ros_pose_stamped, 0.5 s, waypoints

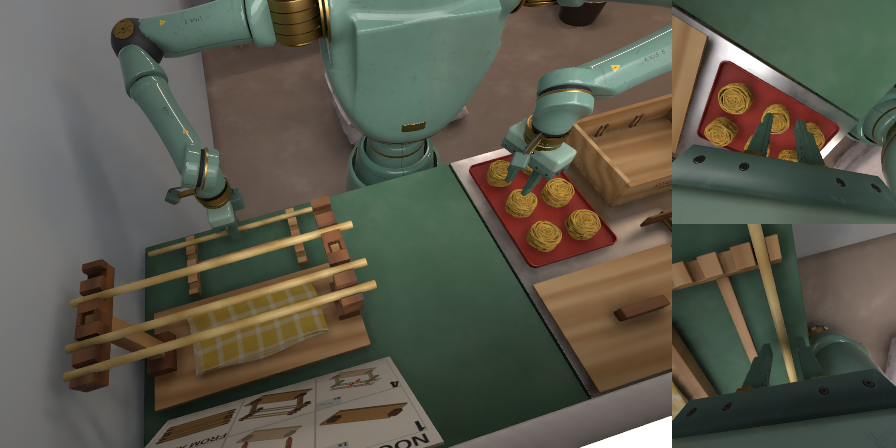R 346 -460 33, -1 -1 -100, -99 -15 1, 34. L 406 149 117, 2 -1 -100, -90 -43 -1, 30. Base. Camera 825 -229 731, -54 0 -84, 13 99 -9
right_pose: {position: {x: 0.3461, y: -0.4604, z: 0.0331}, orientation: {x: 0.757, y: -0.654, z: 0.001, w: 0.007}}
right_gripper: {position: 0.0337}
left_pose: {position: {x: 0.4064, y: 0.1490, z: 0.1171}, orientation: {x: -0.846, y: 0.534, z: -0.011, w: 0.001}}
left_gripper: {position: 0.0304}
base: {forward: 0.0000, left: 0.0000, turn_left: 0.000}

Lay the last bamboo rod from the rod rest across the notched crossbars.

right_pose: {position: {x: 0.3457, y: -0.4599, z: 0.0227}, orientation: {x: 0.757, y: -0.654, z: 0.001, w: 0.002}}
right_gripper: {position: 0.0000}
left_pose: {position: {x: 0.4066, y: 0.1493, z: 0.1170}, orientation: {x: -0.846, y: 0.534, z: -0.011, w: 0.001}}
base: {forward: 0.0002, left: -0.0001, turn_left: 0.000}
